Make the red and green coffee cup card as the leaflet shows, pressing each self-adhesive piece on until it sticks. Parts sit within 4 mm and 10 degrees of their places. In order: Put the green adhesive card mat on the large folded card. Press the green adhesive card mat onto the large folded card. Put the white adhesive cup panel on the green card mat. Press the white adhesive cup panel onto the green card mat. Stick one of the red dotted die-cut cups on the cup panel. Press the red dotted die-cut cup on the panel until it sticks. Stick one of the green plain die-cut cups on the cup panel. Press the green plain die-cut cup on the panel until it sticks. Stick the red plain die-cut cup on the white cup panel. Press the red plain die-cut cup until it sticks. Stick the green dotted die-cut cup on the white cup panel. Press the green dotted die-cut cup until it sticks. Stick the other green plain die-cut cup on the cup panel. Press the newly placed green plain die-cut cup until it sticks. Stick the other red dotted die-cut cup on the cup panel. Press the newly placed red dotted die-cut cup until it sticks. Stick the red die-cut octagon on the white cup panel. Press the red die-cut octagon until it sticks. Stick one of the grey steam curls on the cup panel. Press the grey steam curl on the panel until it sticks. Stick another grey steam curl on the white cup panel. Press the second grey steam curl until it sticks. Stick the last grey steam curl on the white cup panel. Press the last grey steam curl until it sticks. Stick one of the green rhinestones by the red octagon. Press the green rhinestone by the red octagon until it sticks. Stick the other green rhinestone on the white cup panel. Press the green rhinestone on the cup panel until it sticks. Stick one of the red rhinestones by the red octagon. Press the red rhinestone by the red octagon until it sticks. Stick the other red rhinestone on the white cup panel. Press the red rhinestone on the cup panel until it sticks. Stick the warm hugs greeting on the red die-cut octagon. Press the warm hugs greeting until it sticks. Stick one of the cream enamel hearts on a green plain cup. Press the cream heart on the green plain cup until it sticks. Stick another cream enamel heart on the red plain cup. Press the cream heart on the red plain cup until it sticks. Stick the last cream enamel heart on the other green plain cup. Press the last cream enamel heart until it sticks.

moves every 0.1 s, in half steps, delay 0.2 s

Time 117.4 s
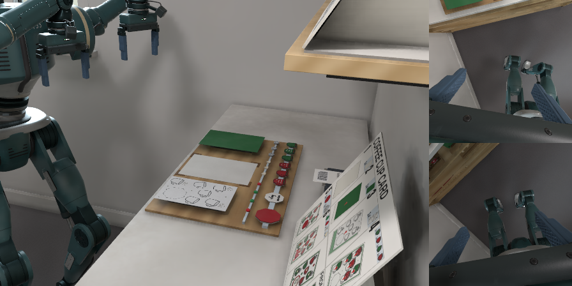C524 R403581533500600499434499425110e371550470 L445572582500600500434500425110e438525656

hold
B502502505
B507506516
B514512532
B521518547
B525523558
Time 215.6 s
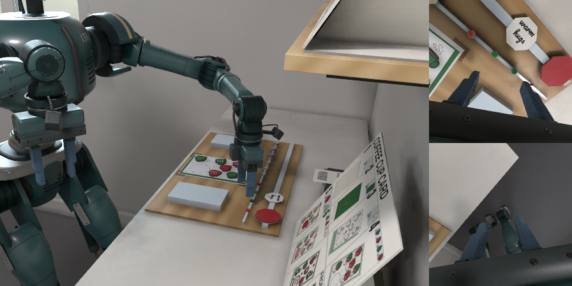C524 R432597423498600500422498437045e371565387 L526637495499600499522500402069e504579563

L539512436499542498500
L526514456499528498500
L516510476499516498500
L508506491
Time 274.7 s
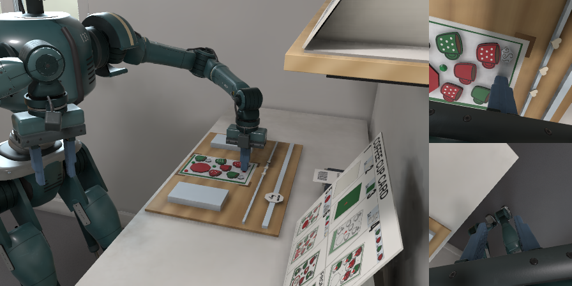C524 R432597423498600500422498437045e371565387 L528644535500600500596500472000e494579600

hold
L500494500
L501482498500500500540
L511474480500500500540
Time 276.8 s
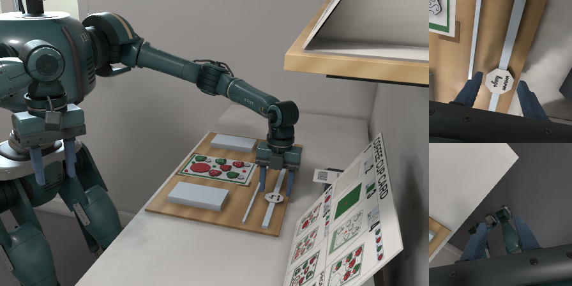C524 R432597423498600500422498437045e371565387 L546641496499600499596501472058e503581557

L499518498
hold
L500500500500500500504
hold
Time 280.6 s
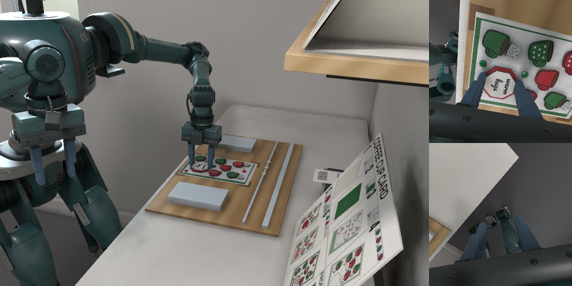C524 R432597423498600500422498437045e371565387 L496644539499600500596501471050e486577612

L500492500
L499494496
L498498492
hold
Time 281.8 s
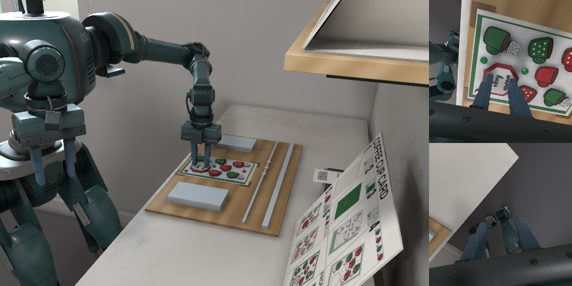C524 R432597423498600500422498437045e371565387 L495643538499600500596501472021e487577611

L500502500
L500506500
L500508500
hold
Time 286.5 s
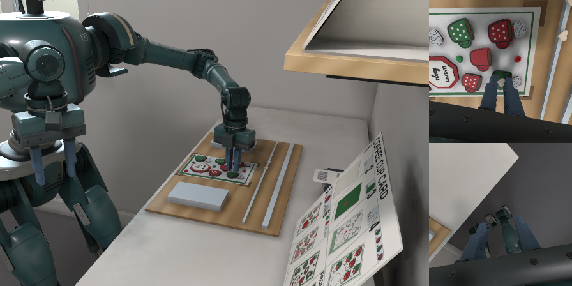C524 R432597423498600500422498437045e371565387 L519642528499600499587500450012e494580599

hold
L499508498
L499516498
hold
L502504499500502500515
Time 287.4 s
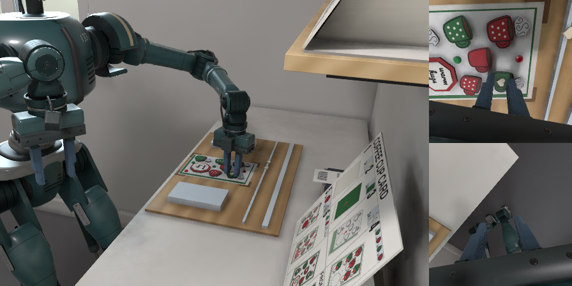C524 R432597423498600500422498437045e371565387 L519644528499600499586501449026e494581598

hold
hold
hold
L501500502500500500485
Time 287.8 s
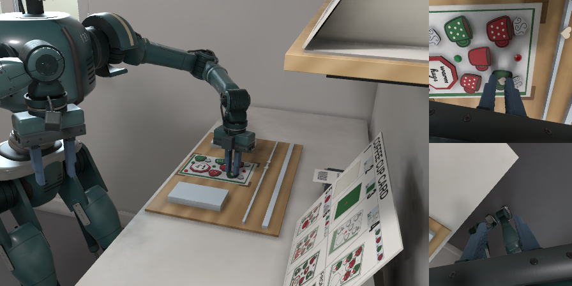C524 R432597423498600500422498437045e371565387 L519643528499600499586501449015e495580598

hold
hold
hold
L499504498
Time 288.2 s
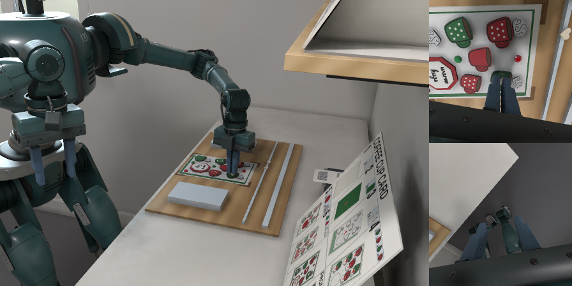C524 R432597423498600500422498437045e371565387 L519643528499600499586501449000e494580598

L499508498
L500508500
hold
hold
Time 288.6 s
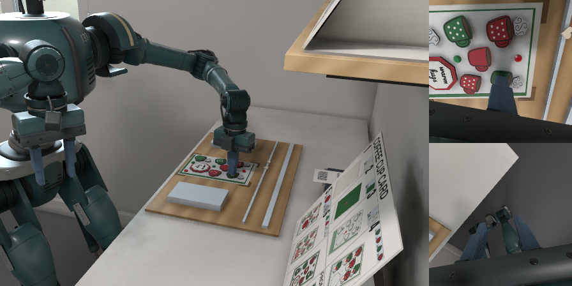C524 R432597423498600500422498437045e371565387 L519643528499600499586501449000e494581598

L501496502
L503486503500498500523
L517476507500494500500
L534474515500490500500
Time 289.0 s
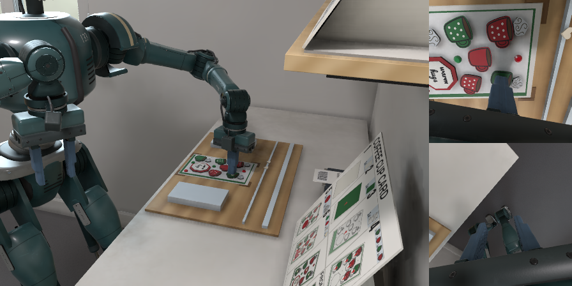C524 R432597423498600500422498437045e371565387 L519643528499600499586501449000e494581598

L558480524500484500500
L576488531500480500500
L581498534502480499500
L579506532502480499500
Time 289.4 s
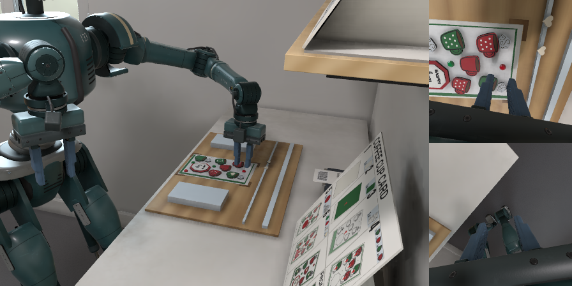C524 R432597423498600500422498437045e371565387 L526638531499600499590500456023e495579599

L560512526500484500500
L538516515499490498500
L519512507501494498500
L507506504
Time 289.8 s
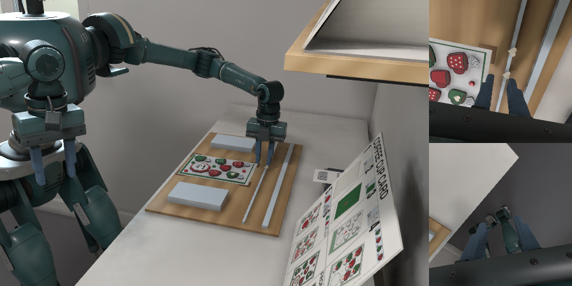C524 R432597423498600500422498437045e371565387 L543640538498600499596501470023e496578596

L502502501
hold
hold
L500510500498500501500
L500520500498498499494
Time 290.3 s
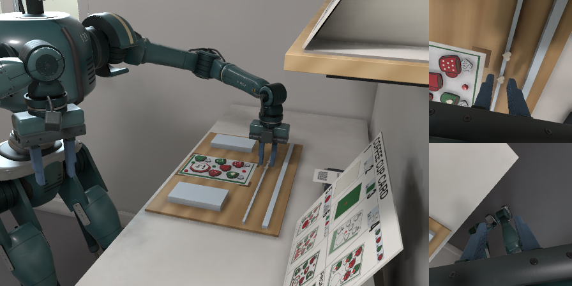C524 R432597423498600500422498437045e371565387 L545641539499600500596501472023e497579595

hold
hold
L500500500
L500500500500500500491
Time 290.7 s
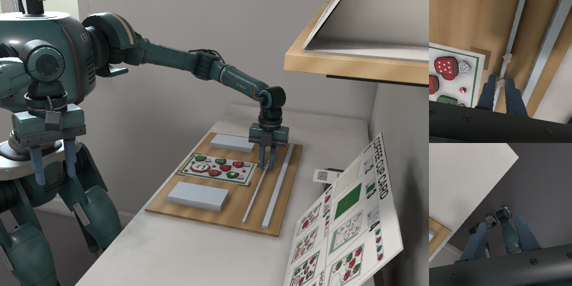C524 R432597423498600500422498437045e371565387 L545644539500600499596500473017e496580595

hold
hold
hold
hold
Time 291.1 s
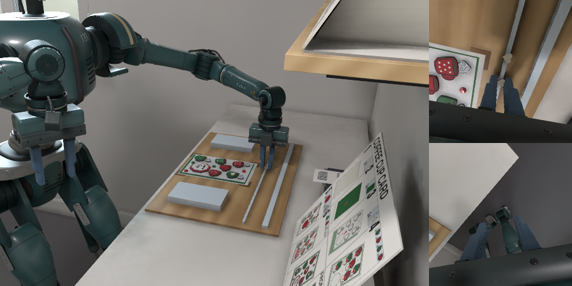C524 R432597423498600500422498437045e371565387 L545644539500600499596500473012e496580595

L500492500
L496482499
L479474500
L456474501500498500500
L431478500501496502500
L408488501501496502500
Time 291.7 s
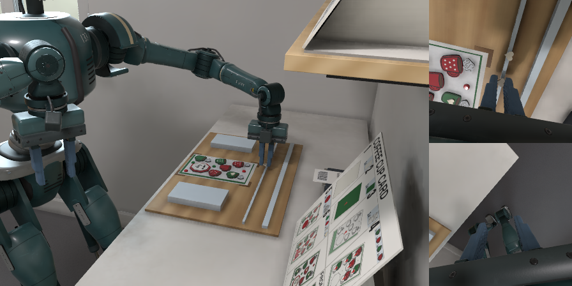C524 R432597423498600500422498437045e371565387 L543640539500600499596500473012e496579597

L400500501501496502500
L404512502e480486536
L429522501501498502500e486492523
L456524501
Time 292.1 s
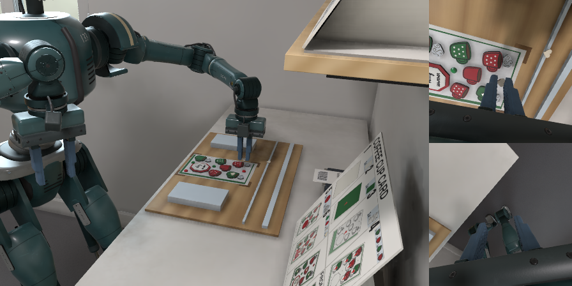C524 R432597423498600500422498437045e371565387 L528637539500600499597500475012e491576606

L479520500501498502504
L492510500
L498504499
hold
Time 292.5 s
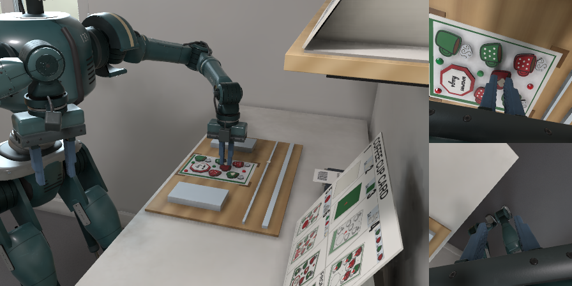C524 R432597423498600500422498437045e371565387 L514642539499600500597501477012e489576609

hold
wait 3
L500506500
L501512502
L501510502
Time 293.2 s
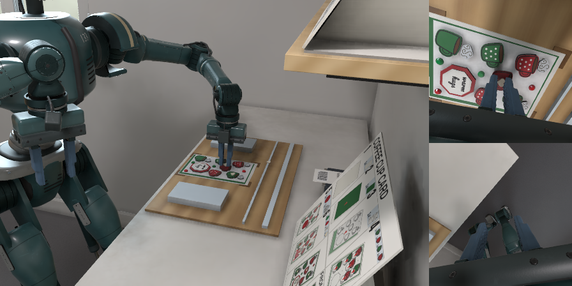C524 R432597423498600500422498437045e371565387 L514642539499600500597501477012e489576609

L500504500500500500514
L500500500500500500503
hold
L500494500
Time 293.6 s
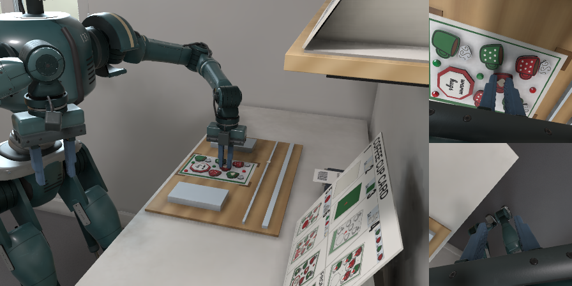C524 R432597423498600500422498437045e371565387 L514644539499600500597501477018e489577609

L500490500
L500492500
L499498498
hold
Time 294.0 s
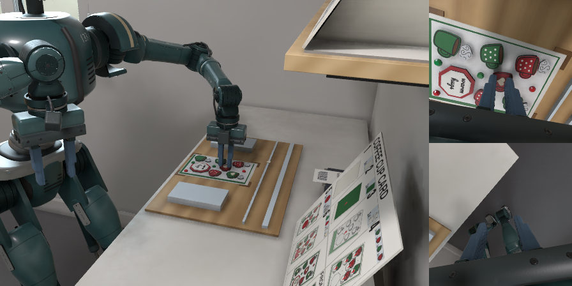C524 R432597423498600500422498437045e371565387 L514643539499600500597501477015e489576609

L500500500500500500485
hold
hold
hold
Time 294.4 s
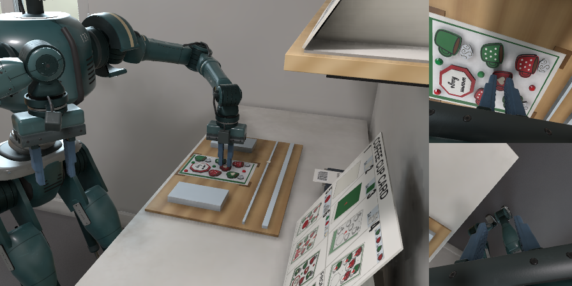C524 R432597423498600500422498437045e371565387 L514643539499600500597501477010e489576609

L500502500
L500508500
L498508499
L498504499
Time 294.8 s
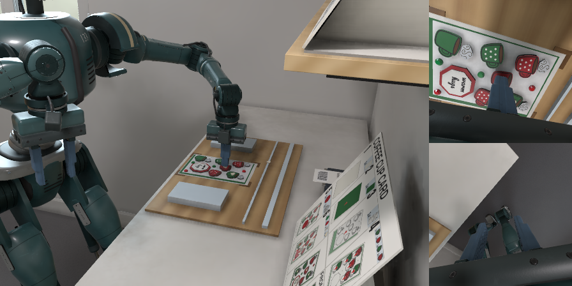C524 R432597423498600500422498437045e371565387 L514643539499600500597501477000e489576609

hold
hold
L500494500
L502484501500500500523
L523476506500502500500
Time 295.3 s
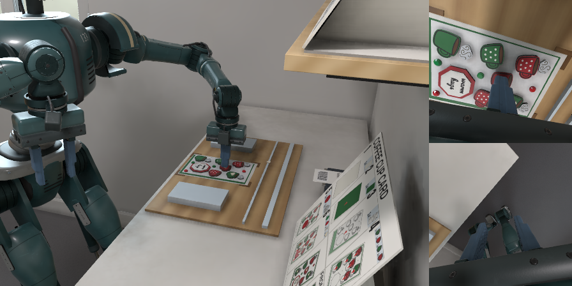C524 R432597423498600500422498437045e371565387 L514643539499600500597501477000e489576609

L548474513
L576480523498504501500
L596488527
L606498530500504500500
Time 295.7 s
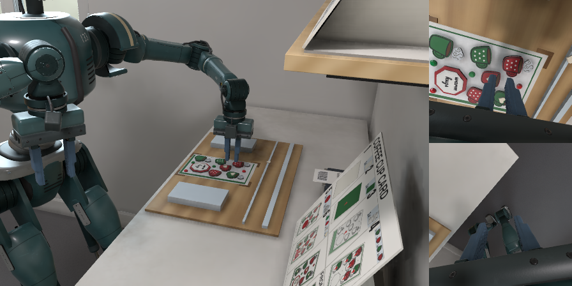C524 R432597423498600500422498437045e371565387 L521638541499600499597501476021e489575609

L601506530501504498500
L578512522499504498500
L551518516
L528514508
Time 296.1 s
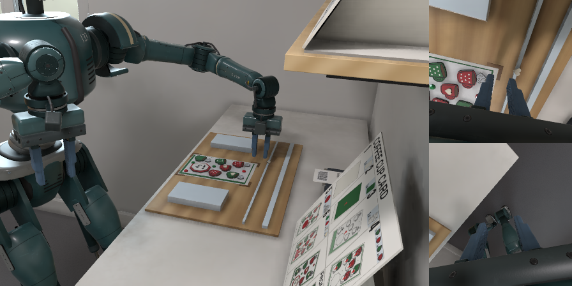C524 R432597423498600500422498437045e371565387 L543638547499600499596501473023e493576604

L511508503
hold
hold
L500500500
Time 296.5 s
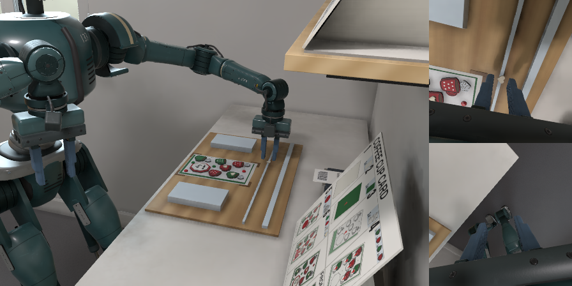C524 R432597423498600500422498437045e371565387 L548641549499600498596500473023e494577601

hold
L500502500
L499510498
L499518498
L499514498
hold
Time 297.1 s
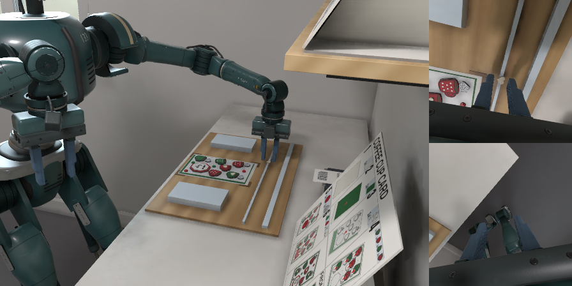C524 R432597423498600500422498437045e371565387 L548642549499600498596500473023e494577601

hold
L500500500498498501494
hold
L501500502500500500500
hold
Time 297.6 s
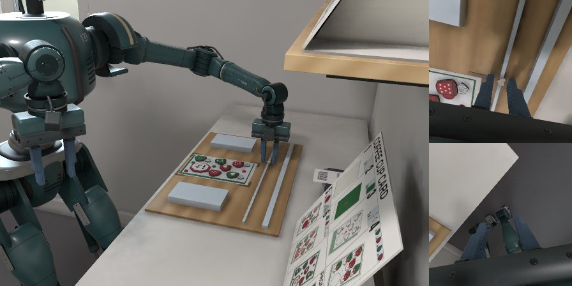C524 R432597423498600500422498437045e371565387 L548643548499600498596500473022e494578600

hold
L500498500500500500491
hold
hold
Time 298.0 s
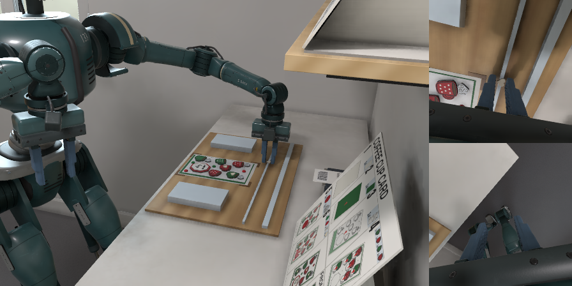C524 R432597423498600500422498437045e371565387 L548643549499600498596500473013e494578600

hold
hold
L500492500
L498484499
L480478502500502500500
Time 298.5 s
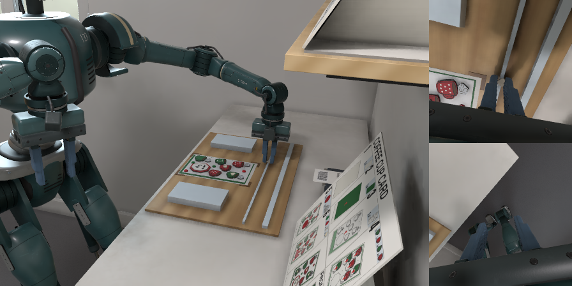C524 R432597423498600500422498437045e371565387 L548643549499600498596500473012e494578600

L454476506500506500500
L428480510500508500500
L409486511501510502500
L401492511501512502500
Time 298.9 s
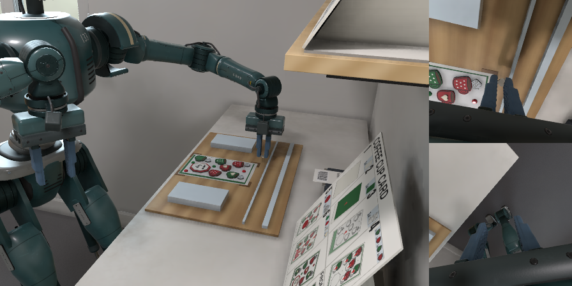C524 R432597423498600500422498437045e371565387 L541638549500600498595499470012e492576604

L399498512501512502500
L399502510501510502500
L399504510501510502500
L401510511501512502500
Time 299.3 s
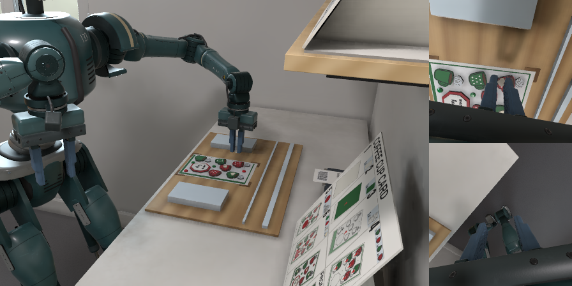C524 R432597423498600500422498437045e371565387 L520637552500600499593500462012e484571616

L405516512501512502500
L427520508500508500500
L455522503500506500500
L478516503
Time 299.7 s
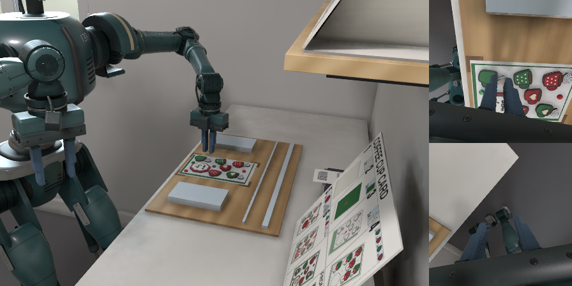C524 R432597423498600500422498437045e371565387 L499639554499600499589500455012e477566623

L492508502
L498502501
hold
hold
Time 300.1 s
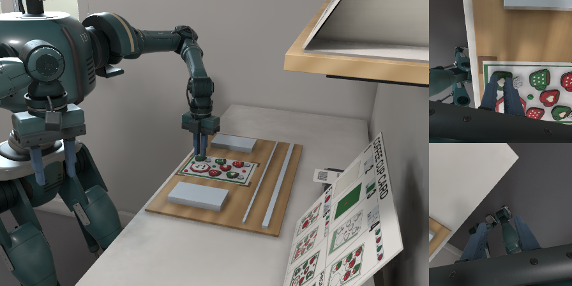C524 R432597423498600500422498437045e371565387 L494642555499600499588500453012e476566624

L502508501500502500500
L502516501
L501512502
L500504500500500500515
L500502500500500500503
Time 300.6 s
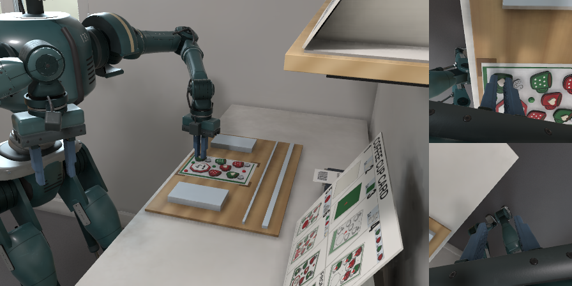C524 R432597423498600500422498437045e371565387 L495644555499600500588500452012e476566624

hold
L500496500
L499490498
L499492498
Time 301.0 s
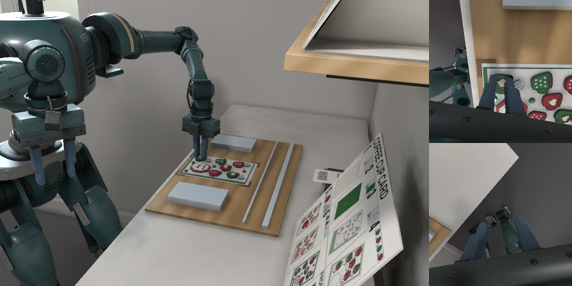C524 R432597423498600500422498437045e371565387 L495644555500600500588500452015e476566624

hold
hold
L500500500500500500485
hold
hold
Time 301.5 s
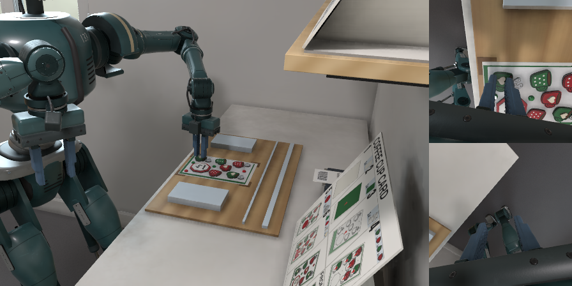C524 R432597423498600500422498437045e371565387 L494643555499600499588500452015e476566624

hold
L500504500
L500508500
L500508500
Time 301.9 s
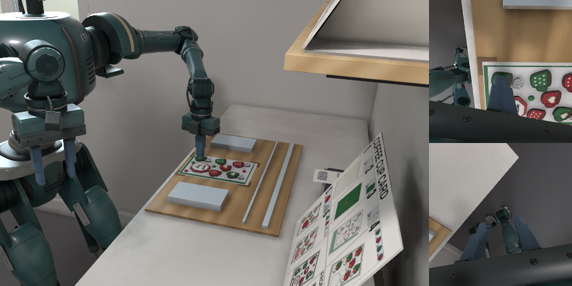C524 R432597423498600500422498437045e371565387 L494643555499600499588500452000e476566624

hold
hold
L500494500
L499480498500500500540
L505458488500496500540
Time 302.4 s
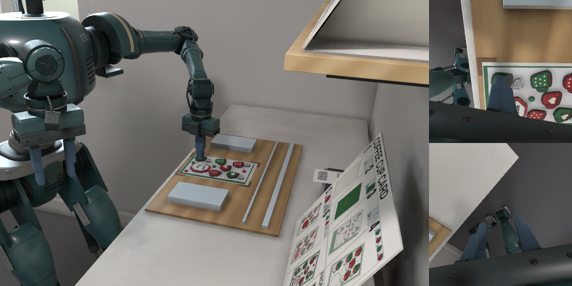C524 R432597423498600500422498437045e371565387 L494643555500600499588500452000e476566624

L511440474500492500540
L518434457500488500540
L524436442500486500540e544518459
L526440435500486500540
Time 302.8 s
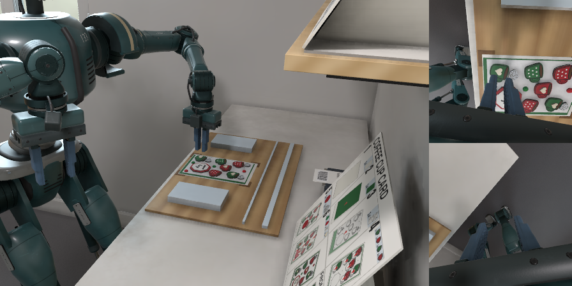C524 R432597423498600500422498437045e371565387 L496635552500600499589500455017e477566623

L528442433500488500540
L528442433500488500540
L526442435500488500540
L519452452500490500540
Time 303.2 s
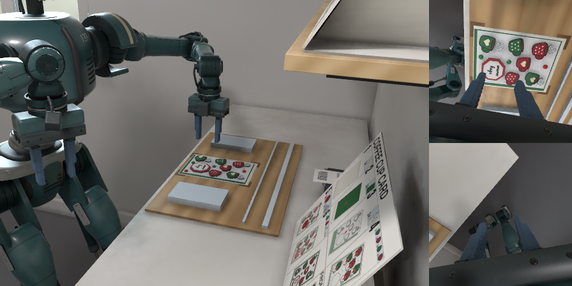C524 R432597423498600500422498437045e371565387 L501621539500600499593500464053e487570612

L512466471500492500539
L506480486
L502490493
hold
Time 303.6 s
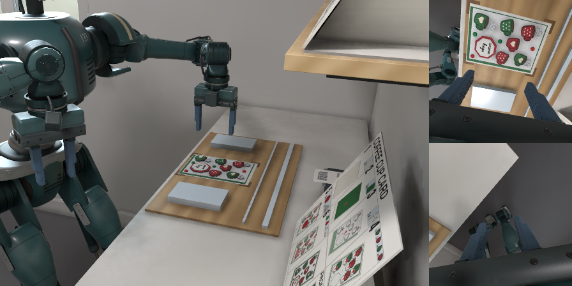C524 R432597423498600500422498437045e371565387 L505611528499600499596500471089e495571601

hold
hold
hold
hold
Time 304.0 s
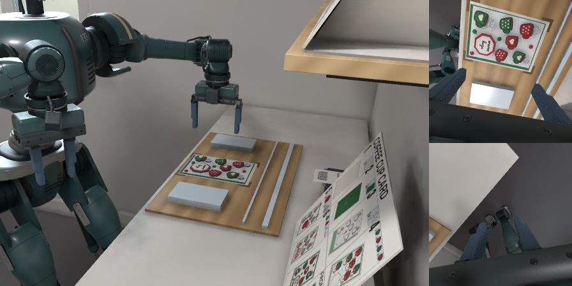C524 R432597423498600500422498437045e371565387 L506610527500600499596500472110e496571600

hold
hold
hold
hold
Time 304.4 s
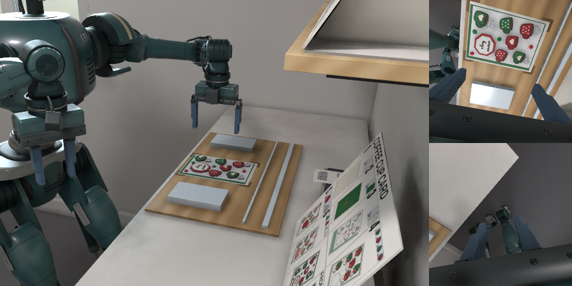C524 R432597423498600500422498437045e371565387 L506610527500600499596500472110e496571600

hold
hold
hold
hold
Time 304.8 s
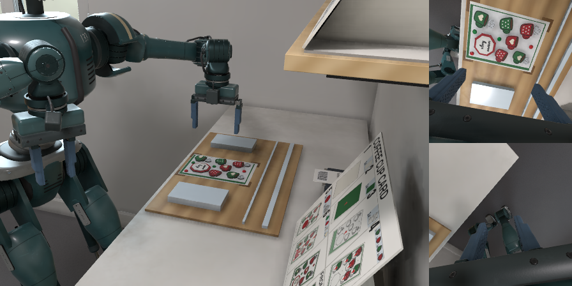C524 R432597423498600500422498437045e371565387 L506610527500600499596500472110e496571600

done
